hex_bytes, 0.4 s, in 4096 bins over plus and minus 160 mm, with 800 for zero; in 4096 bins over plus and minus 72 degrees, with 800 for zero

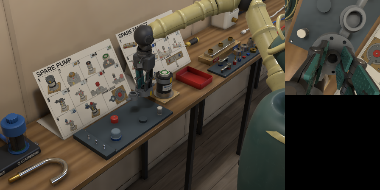R 5 912 1458, 0 100 0, -85 0 53, 25. Camera 1910, 0 55 83, 100 0 0

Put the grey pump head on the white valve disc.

5A17AB621800800800D92
